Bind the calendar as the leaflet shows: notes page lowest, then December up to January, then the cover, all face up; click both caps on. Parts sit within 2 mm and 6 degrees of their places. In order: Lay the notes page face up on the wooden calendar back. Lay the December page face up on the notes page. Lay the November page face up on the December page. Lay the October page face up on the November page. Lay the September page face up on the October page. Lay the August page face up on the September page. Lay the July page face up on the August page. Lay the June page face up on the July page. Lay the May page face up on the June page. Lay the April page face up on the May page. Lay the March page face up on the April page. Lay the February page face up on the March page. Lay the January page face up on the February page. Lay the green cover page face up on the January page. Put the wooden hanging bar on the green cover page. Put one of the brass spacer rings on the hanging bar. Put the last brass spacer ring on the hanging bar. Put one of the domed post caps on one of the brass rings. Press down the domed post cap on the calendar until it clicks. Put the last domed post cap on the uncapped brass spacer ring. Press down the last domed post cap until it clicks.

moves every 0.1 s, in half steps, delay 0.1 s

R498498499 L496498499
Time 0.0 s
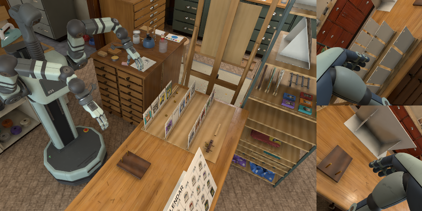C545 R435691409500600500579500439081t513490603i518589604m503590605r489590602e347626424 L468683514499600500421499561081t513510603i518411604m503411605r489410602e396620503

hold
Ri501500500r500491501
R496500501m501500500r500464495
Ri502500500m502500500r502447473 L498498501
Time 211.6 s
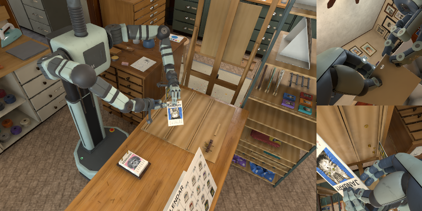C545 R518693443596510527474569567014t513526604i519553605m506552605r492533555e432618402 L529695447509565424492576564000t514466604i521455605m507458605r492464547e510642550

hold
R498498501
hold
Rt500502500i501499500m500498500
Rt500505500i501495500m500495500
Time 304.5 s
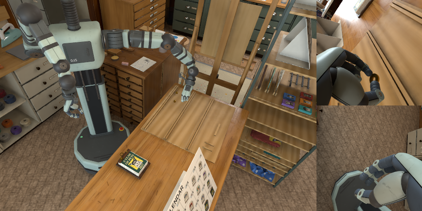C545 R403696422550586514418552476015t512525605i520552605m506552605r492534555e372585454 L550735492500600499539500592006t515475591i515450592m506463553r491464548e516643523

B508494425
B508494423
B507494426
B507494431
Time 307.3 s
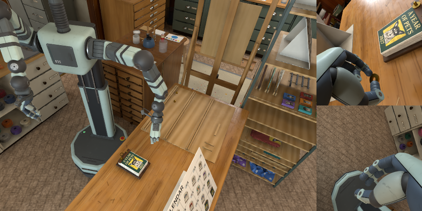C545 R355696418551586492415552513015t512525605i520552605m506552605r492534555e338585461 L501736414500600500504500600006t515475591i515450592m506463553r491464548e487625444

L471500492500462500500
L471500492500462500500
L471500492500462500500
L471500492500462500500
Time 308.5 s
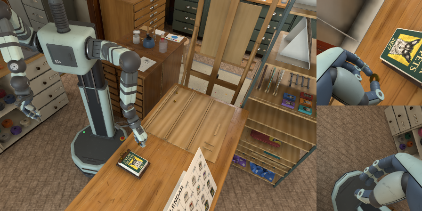C545 R355696418551586492415552513015t512525605i520552605m506552605r492534555e338585461 L483738408500600500428500569006t515475591i515450592m506463553r491464548e473620433

L473500493500460500500
L472500495500460500500
L472500495500462500500
L470502494500460500500
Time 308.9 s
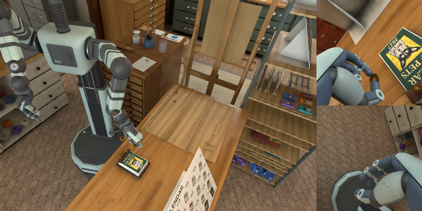C545 R355696418551586492415552513015t512525605i520552605m506552605r492534555e338585461 L477738406500600500411500546006t515475591i515450592m506463553r491464548e465624426

L470502494500460500500
L470502494500462500500
L475512493500468500500
L479522494500472500500
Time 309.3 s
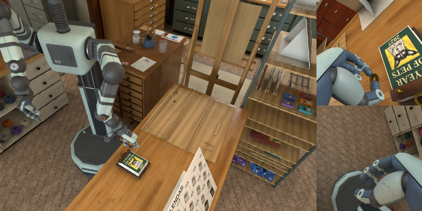C545 R355696418551586492415552513015t512525605i520552605m506552605r492534555e338585461 L471739404500600500402500520006t515475591i515450592m506463553r491464548e457627422

L488524499500484500500
L494522500500494500500
hold
hold
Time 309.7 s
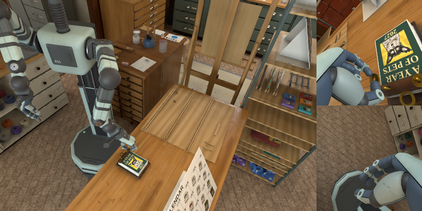C545 R355696418551586492415552513015t512525605i520552605m506552605r492534555e338585461 L469744403500600500400500509006t515475591i515450592m506463553r491464548e453633419

L499498504
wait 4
L499498502
hold
L499498502
hold
hold
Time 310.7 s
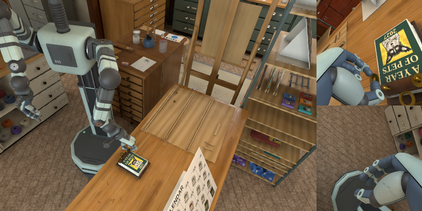C545 R355696418551586492415552513015t512525605i520552605m506552605r492534555e338585461 L469744403500600500400500510006t515475591i515450592m506463553r491464548e453633419

L486506505499500502500
L476512506499500504500
L481510503
L491504502
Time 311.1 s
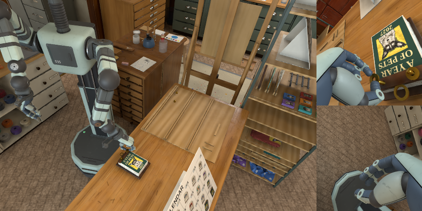C545 R355696418551586492415552513015t512525605i520552605m506552605r492534555e338585461 L467746404498600500400498510006t515475591i515450592m506463553r491464548e452634419

L497502503
L499502502
L499504502
L499504502
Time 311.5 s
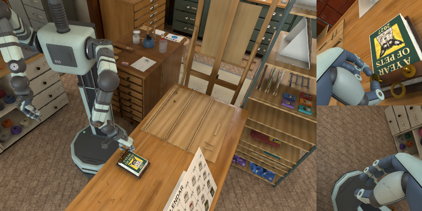C545 R355696418551586492415552513015t512525605i520552605m506552605r492534555e338585461 L466747404498600500400498510006t515475591i515450592m506463553r491464548e451635419

L499504502
L499506502
L498508501
L498508501
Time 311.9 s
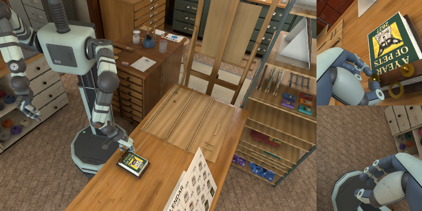C545 R355696418551586492415552513015t512525605i520552605m506552605r492534555e338585461 L466749404498600500400498510006t515475591i515450592m506463553r491464548e451637419

L499506504
L499504502
L499502502
hold
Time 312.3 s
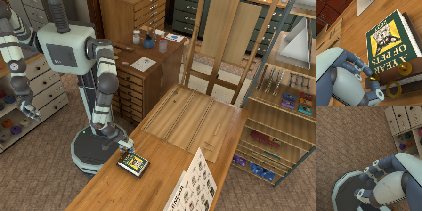C545 R355696418551586492415552513015t512525605i520552605m506552605r492534555e338585461 L466750404498600500400498510006t515475591i515451591m506463553r491464548e451638418

Lt500494497i501506497r500500499
hold
Lt500495498i501505498
Lt500498499i500502499r500500501
Lt500501500i500499500r500500501
hold
Lt500502500i500499500
Lt500503500i500495500m500501503r500501502
Lt499506501i499492500m500500505r501502505
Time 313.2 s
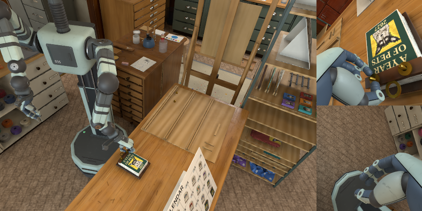C545 R355696418551586492415552513015t512525605i520552605m506552605r492534555e338585461 L466751404498600500400498510007t515476591i515450592m506463553r491464548e450639418

Lt499506500i499491500m500500505r501502505
Lm500500505r500501504
Lt500501499m500501504r500500503
hold
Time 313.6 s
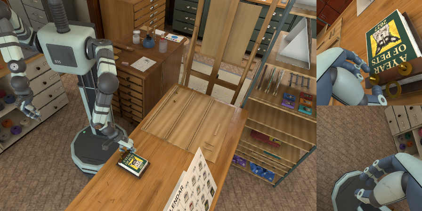C545 R355696418551586492415552513015t512525605i520552605m506552605r492534555e338585461 L466751404498600500400498510018t514483591i514441592m506463559r492466553e450639418

L498496501m500500502r500500502
L498492501
L499484502
L499476504
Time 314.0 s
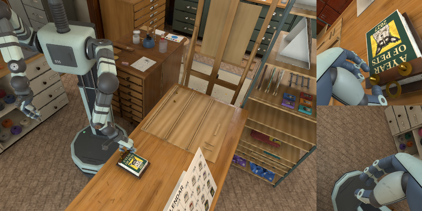C545 R355696418551586492415552513015t512525605i520552605m506552605r492534555e338585461 L466750404498600500400498510018t514482590i514440592m506464562r492466555e450638418

L499462504
L499448504
L499438502
L499436502
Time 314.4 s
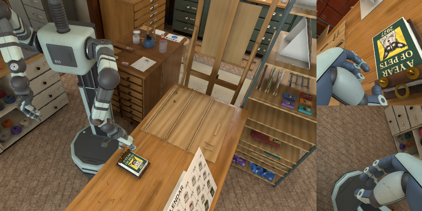C545 R355696418551586492415552513015t512525605i520552605m506552605r492534555e338585461 L466743404498600500400498510018t514482590i514440592m506463562r492466556e452631419

L499442502e517458515
L499456504
L497476503
L498490501
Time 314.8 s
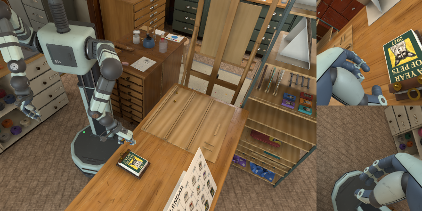C545 R355696418551586492415552513015t512525605i520552605m506552605r492534555e338585461 L466731404498600500400498510018t514482590i514440592m506463562r492466556e456622422

hold
hold
Lt500500501i500499502
Lt500504507i500493508m499499510
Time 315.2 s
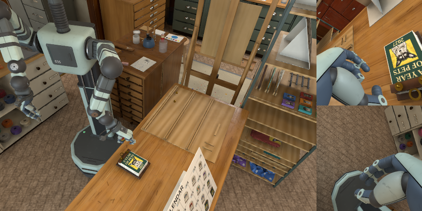C545 R355696418551586492415552513015t512525605i520552605m506552605r492534555e338585461 L466730403498600500400498510018t514482590i514440592m506463562r492466556e456621423

Lt500514513i501482513m498489528
Lt499523512i504477510m499463540
Lt499523506i504480504m500452531
Li505490500m502460514
